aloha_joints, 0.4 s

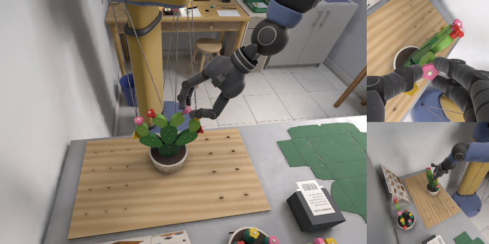R joints 88 -4 100 118 58 20 -3, 332 -712 330, -56 -19 -81, -78 44 44, 12, tips 0 -18 176, 15 16 178, -15 17 178. Torso joints 898. Base. Camera 411 -1126 740, -15 65 -75, 96 28 4
[1.530, -0.078, 1.739, 2.052, 1.009, 0.348, -0.048, 0.08, 0.000, -0.018, 0.176, 0.015, 0.016, 0.178, -0.015, 0.017, 0.178, 0.898, 0.000, 0.000, 0.000]

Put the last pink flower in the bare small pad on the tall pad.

[1.526, -0.075, 1.743, 2.052, 1.008, 0.341, -0.048, 0.00, 0.000, 0.001, 0.167, 0.015, 0.000, 0.172, -0.015, 0.001, 0.172, 0.898, 0.000, 0.000, 0.000]
